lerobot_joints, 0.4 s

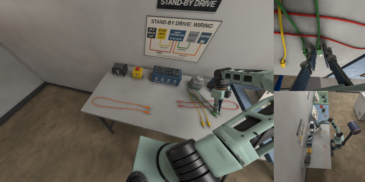R joints 54 59 44 87 -66 78 147, 440 -344 25, -34 -35 -87, 71 -70 0, 21. Torso joints 393. Base. Camera -7 154 642, 59 16 -79, 25 -97 0
{"j1.pos": 53.9, "j2.pos": 58.6, "j3.pos": 43.7, "j4.pos": 86.7, "j5.pos": -66.0, "j6.pos": 77.9, "j7.pos": 147.3, "grip.pos": 15, "t1.pos": 393.3, "forward.pos": 0.0, "left.pos": 0.0, "turn_left.pos": 0.0}

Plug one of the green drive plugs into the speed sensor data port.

{"j1.pos": 53.9, "j2.pos": 58.6, "j3.pos": 43.7, "j4.pos": 86.7, "j5.pos": -66.0, "j6.pos": 77.9, "j7.pos": 147.2, "grip.pos": 0, "t1.pos": 393.4, "forward.pos": -0.1, "left.pos": 0.2, "turn_left.pos": 0.0}
